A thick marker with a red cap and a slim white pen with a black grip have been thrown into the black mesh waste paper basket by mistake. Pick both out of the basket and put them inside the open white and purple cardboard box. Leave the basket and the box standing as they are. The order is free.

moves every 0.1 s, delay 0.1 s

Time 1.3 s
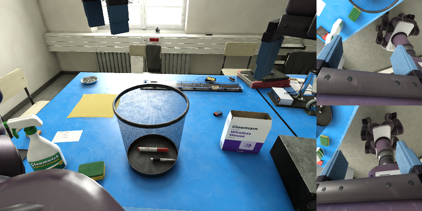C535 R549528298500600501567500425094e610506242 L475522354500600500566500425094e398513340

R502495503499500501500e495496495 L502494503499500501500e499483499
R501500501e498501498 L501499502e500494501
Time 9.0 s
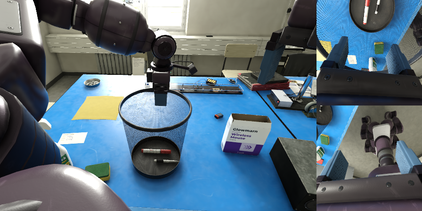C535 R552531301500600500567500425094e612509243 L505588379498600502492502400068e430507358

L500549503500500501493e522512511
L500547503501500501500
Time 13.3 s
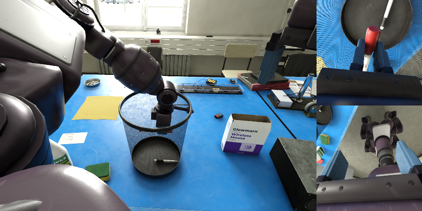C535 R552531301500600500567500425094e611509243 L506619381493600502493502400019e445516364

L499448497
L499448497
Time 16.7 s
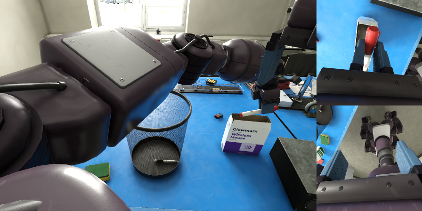C535 R552531301500600500567500425094e611510243 L606602384533594495485500401019e515537352

L495508503498500483500
L494510503498500483500
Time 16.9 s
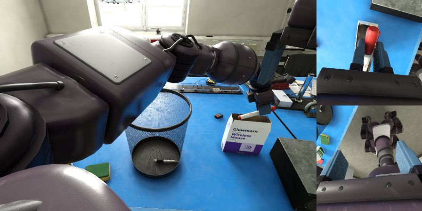C535 R552531301500600500567500425094e612509243 L605604385544590494485500401019e508539355

L493509503498500483500
L492509503497500484500
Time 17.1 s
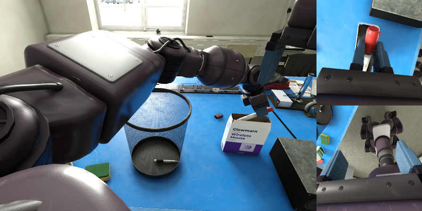C535 R552531301500600500567500425094e611510243 L604606385555583492485500401019e501542359

L492509503497500484513
L495507503499500489500e483513505
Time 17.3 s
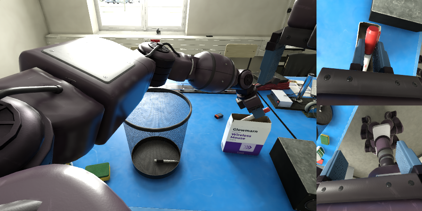C535 R552531301500600500567500425094e612509243 L602608386564576490485500401019e495546361

hold
hold
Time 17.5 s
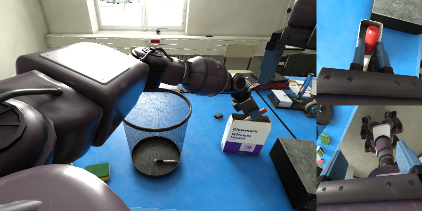C535 R552531301500600500567500425094e611509243 L602608386567573490485500401020e494547361

hold
hold
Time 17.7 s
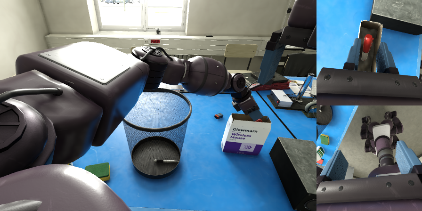C535 R552531301500600500567500425094e612509243 L602608386567573490485500401032e494547361

L500501500
hold
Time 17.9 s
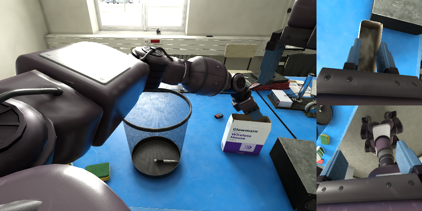C535 R552531301500600500567500425094e611509243 L602609386567573490485500401032e494547361

hold
hold
L499491500500500507500
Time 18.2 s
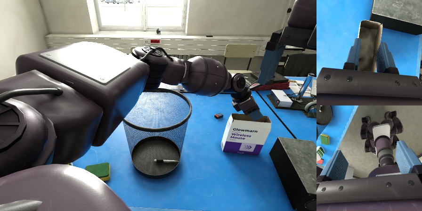C535 R552531301500600500567500425094e611509243 L602609386567573490485500401032e494547361

L497482500501500514500
L493473500502500517500
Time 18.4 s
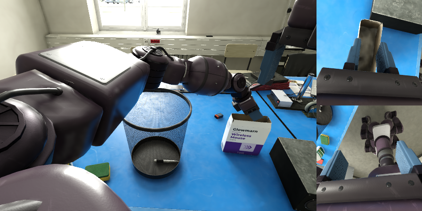C535 R552531301500600500567500425094e611509243 L602606386562578490485499401032e496542360

L487472499502500518500
L482467499502500517500e502461499
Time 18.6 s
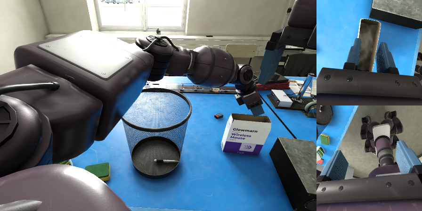C535 R552531301500600500567500425094e611509243 L599600386552585492485500401032e498535361

L478465498502500516500
L471464497502500515500
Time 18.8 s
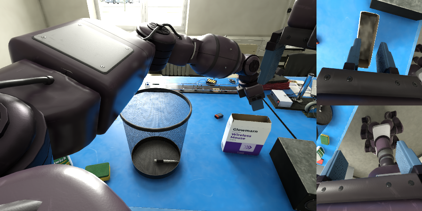C535 R552531301500600500567500425094e611509243 L595593386541591494485499401032e497526360

L464470496502500514500
L457478497501499511500
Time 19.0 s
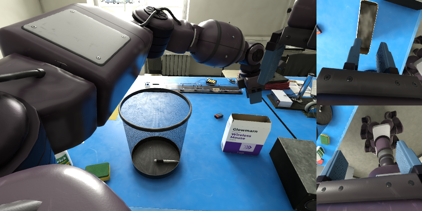C535 R552531301500600500567500425094e611509243 L589586385531595495485500401032e493519361

L453486496500499509497e465475505
L449493495500499507500
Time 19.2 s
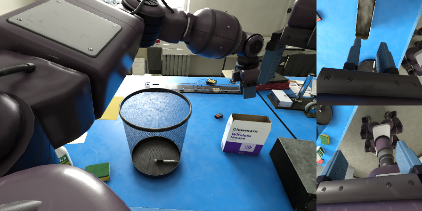C535 R552531301500600500567500425094e611510243 L579582385524597497487500401032e485514363

L447498494500499506500
L446502495500498506500
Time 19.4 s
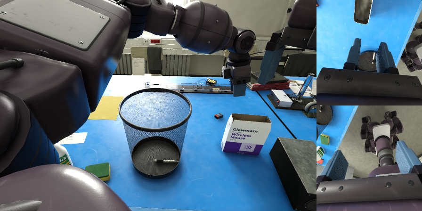C535 R552531301500600500567500425094e611510243 L568581384519598497488500401032e476511364

L446502495500498506497e457487500
L445502494500498506500
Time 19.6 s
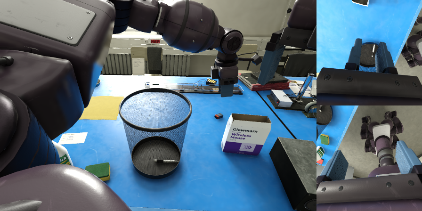C535 R552531301500600500567500425094e612510243 L557581383515599498489500401028e467508364

L446501494500499506500
L445501495500499506500
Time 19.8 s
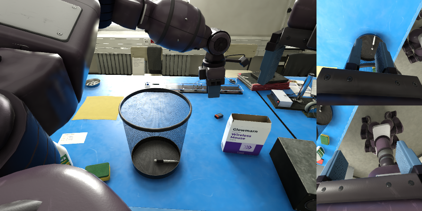C535 R552531301500600500567500425094e611510243 L545581382511599499490500400028e458507364

L446502495500498506500
L445502494500498506500
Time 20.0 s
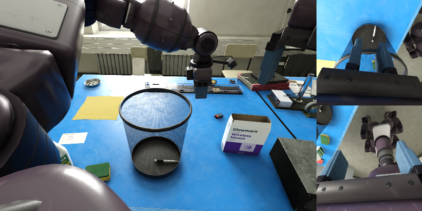C535 R552531301500600500567500425094e612510243 L531582380506600499492500400028e448506362

L445501494500498506497e459496489
L445501494500498506500e459497487
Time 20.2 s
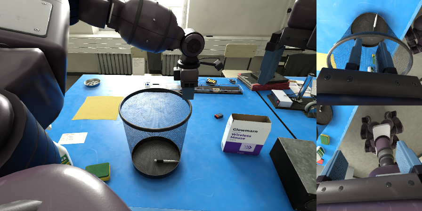C535 R552531301500600500567500425094e611510243 L522582379503600500493500400028e439505360

L450501495500499505500e461499486
L468501497
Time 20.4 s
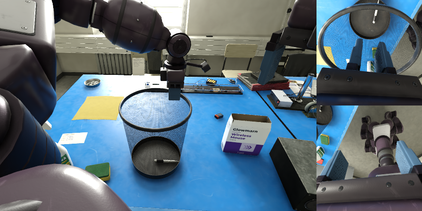C535 R552531301500600500567500425094e612510243 L510582378499600500494500400025e430505357

hold
hold
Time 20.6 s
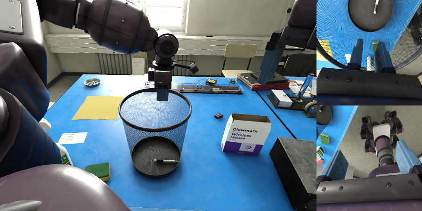C535 R552531301500600500567500425094e612509243 L505582378498600500494500400025e428505356

hold
hold
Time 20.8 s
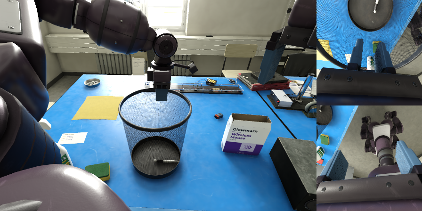C535 R552531301500600500567500425094e611509243 L505582378497600500494500400025e428505356

hold
L500500500
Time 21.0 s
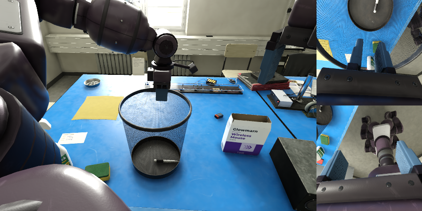C535 R552531301500600500567500425094e612509243 L505582378497600500494500400025e428505356

hold
hold
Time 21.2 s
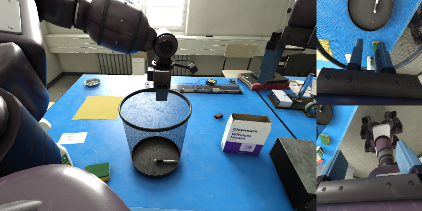C535 R552531301500600500567500425094e611509243 L505582378497600500494500400025e428505356

L500521498500499501500
L500542495
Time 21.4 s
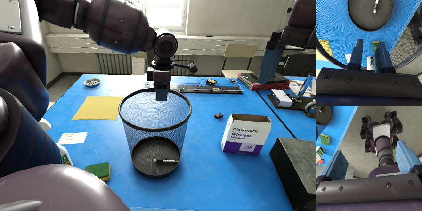C535 R552531301500600500567500425094e612509243 L505582378497600500495500400025e429505357

L501552495500500501500
L501550495500501501500
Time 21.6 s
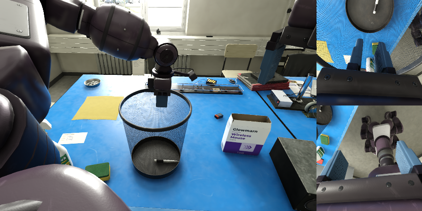C535 R552531301500600500567500425094e611509243 L505593377496600500495499400025e432508359

L500549494e520513510
L500549494500500501500e522515510
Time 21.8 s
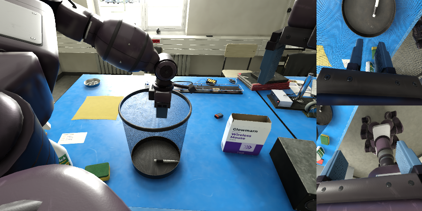C535 R552531301500600500567500425094e611509243 L505604375495600499494499400025e437511361

L501550495e523518510
L500551495501500501500e525523510
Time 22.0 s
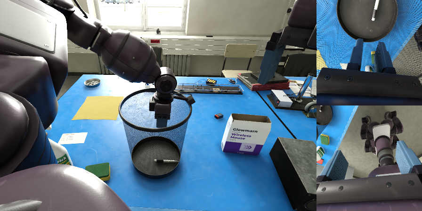C535 R552531301500600500567500425094e612510243 L505615374494600499495499400025e443516364

L500549495e522523508
L500549494500500501500e523526507
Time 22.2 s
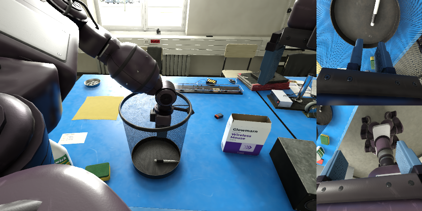C535 R552531301500600500567500425094e611509243 L505626373493600500495500400025e447521365

L501549494
L500547494
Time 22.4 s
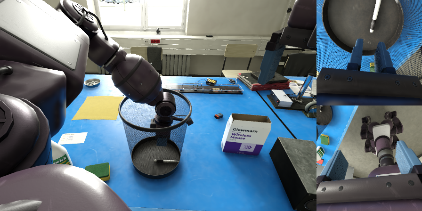C535 R552531301500600500567500425094e612510243 L505637372493600500495499400025e453528367

L500528497
L500509499501500500500
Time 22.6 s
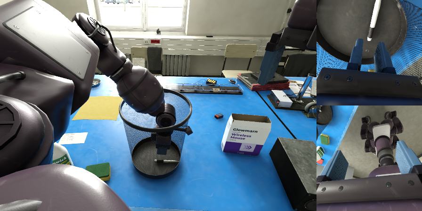C535 R552531301500600500567500425094e611510243 L505647371493600499495499400025e455532367

hold
hold
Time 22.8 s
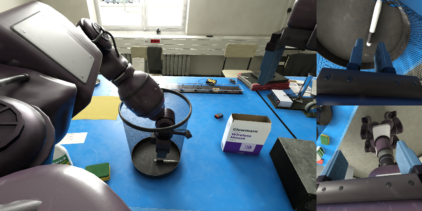C535 R552531301500600500567500425094e612509243 L506647371493600500495500400025e456532367

L500510500500500501500
L499519499499501502500
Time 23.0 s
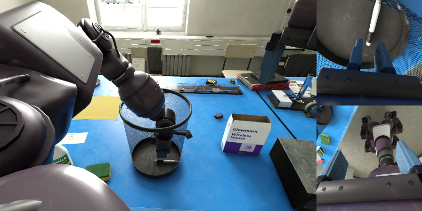C535 R552531301500600500567500425094e612510243 L505648371493600500495500400025e457534367

L499522497
L499520498500500501500
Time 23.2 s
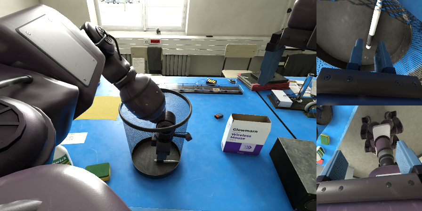C535 R552531301500600500567500425094e612510243 L505654370491600500494499400025e459537367

L499512498500500501500e509507500
hold
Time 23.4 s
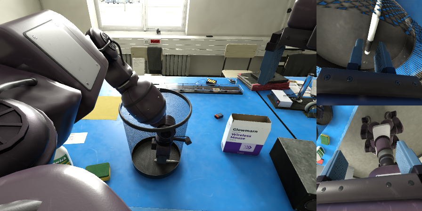C535 R552531301500600500567500425094e612510243 L505657370490599499494499400025e460539367

L501500500
hold
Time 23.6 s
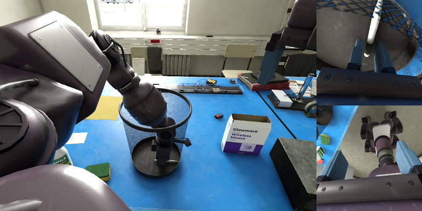C535 R552531301500600500567500425094e611510243 L505657370490599500494499400025e461539367

hold
L500502500
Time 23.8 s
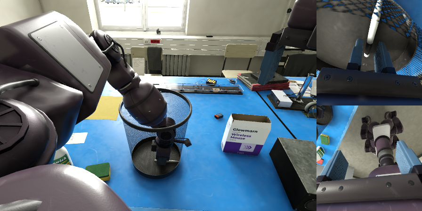C535 R552531301500600500567500425094e612510243 L505657370490599500494499400025e461539367

L500503500
L500504500501500500500
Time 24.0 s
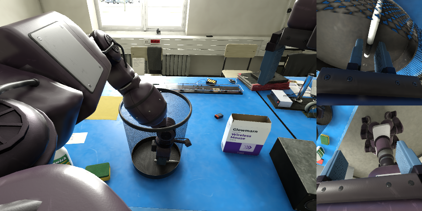C535 R552531301500600500567500425094e612510243 L505658370490599500494499400025e461540367

L500504500
L499505500
